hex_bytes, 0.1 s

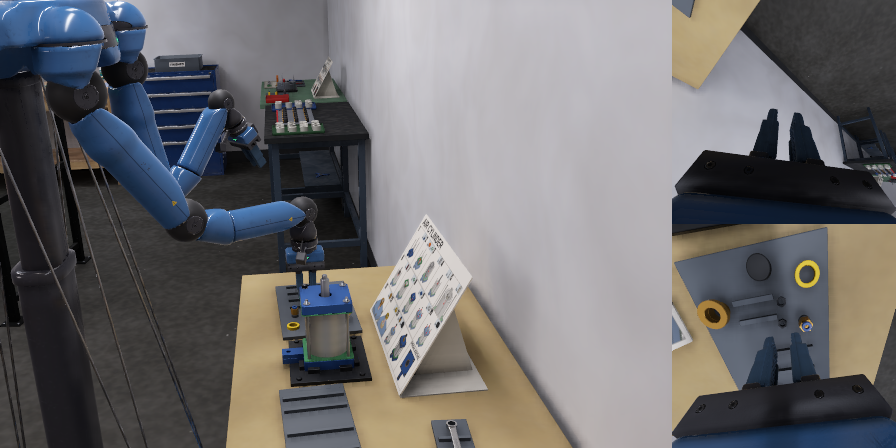R -103 773 1722, 0 100 0, -99 0 -14, 21. L -252 511 2114, 37 86 36, -69 0 73, 19. Base. Camera 843, -1 32 95, 100 3 0

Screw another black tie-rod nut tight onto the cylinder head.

801802824800800800C6C800800800800800800CBE800800800
